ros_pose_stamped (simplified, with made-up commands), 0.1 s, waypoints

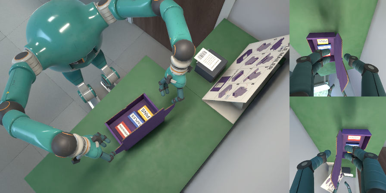R 652 -156 249, 19 34 -92, -98 0 -20, 34, tips 0 -26 146, 12 25 146, -12 25 147. L 642 155 250, 19 -34 -92, 98 -1 20, 35, tips 0 25 145, 12 -27 146, -12 -27 147. Base. Camera 844 -90 1159, -28 17 -95, 62 78 -4
right_pose: {position: {x: 0.6519, y: -0.1564, z: 0.2485}, orientation: {x: -0.704, y: 0.681, z: 0.051, w: 0.195}}
right_gripper: {position: 0.0340}
right_thumb: {thumb_x: 0.0000, thumb_y: -0.0262, thumb_z: 0.1457}
right_index: {index_x: 0.0115, index_y: 0.0250, index_z: 0.1464}
right_middle: {middle_x: -0.0115, middle_y: 0.0246, middle_z: 0.1468}
left_pose: {position: {x: 0.6418, y: 0.1550, z: 0.2497}, orientation: {x: 0.707, y: 0.679, z: -0.052, w: 0.192}}
left_gripper: {position: 0.0345}
left_thumb: {thumb_x: 0.0000, thumb_y: 0.0247, thumb_z: 0.1449}
left_index: {index_x: 0.0115, index_y: -0.0270, index_z: 0.1463}
left_middle: {middle_x: -0.0115, middle_y: -0.0268, middle_z: 0.1466}
base: {forward: 0.0000, left: 0.0000, turn_left: 0.000}

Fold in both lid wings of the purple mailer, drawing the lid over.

right_pose: {position: {x: 0.6621, y: -0.1567, z: 0.2498}, orientation: {x: -0.704, y: 0.681, z: 0.049, w: 0.196}}
right_gripper: {position: 0.0341}
right_thumb: {thumb_x: 0.0000, thumb_y: -0.0264, thumb_z: 0.1459}
right_index: {index_x: 0.0115, index_y: 0.0249, index_z: 0.1468}
right_middle: {middle_x: -0.0115, middle_y: 0.0246, middle_z: 0.1470}
left_pose: {position: {x: 0.6601, y: 0.1551, z: 0.2510}, orientation: {x: 0.708, y: 0.678, z: -0.049, w: 0.193}}
left_gripper: {position: 0.0333}
left_thumb: {thumb_x: 0.0000, thumb_y: 0.0252, thumb_z: 0.1448}
left_index: {index_x: 0.0115, index_y: -0.0249, index_z: 0.1459}
left_middle: {middle_x: -0.0115, middle_y: -0.0248, middle_z: 0.1461}
base: {forward: 0.0002, left: 0.0002, turn_left: 0.000}
